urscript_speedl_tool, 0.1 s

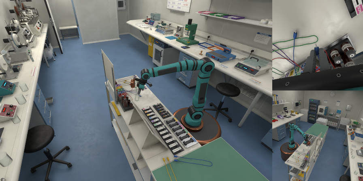R 22 874 1164, -27 96 1, -3 0 -100, 10. Camera 981, 0 59 81, 100 1 0

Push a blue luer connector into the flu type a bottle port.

speedl(in_tool([-0.059, 0.076, -0.039, -0.34, -0.84, -0.59]), a=5)
rq_move(254)
